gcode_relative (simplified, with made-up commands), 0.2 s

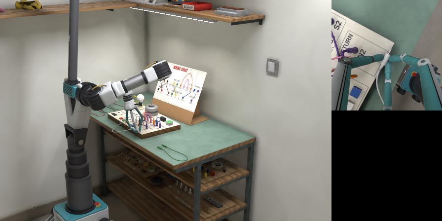R 367 -124 865, 14 -24 -96, -98 7 -16, 10, tips 0 -14 200, 7 7 199, -6 7 198. Base. Camera -1061 -2291 1935, 57 75 -34, 79 -61 0

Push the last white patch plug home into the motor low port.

G91 G1 X0.6 Y1.3 Z-0.6 A-11.0 B-0.6 C-1.9 S7.6
M100 (thumb) 0.0 -1.1 0.0
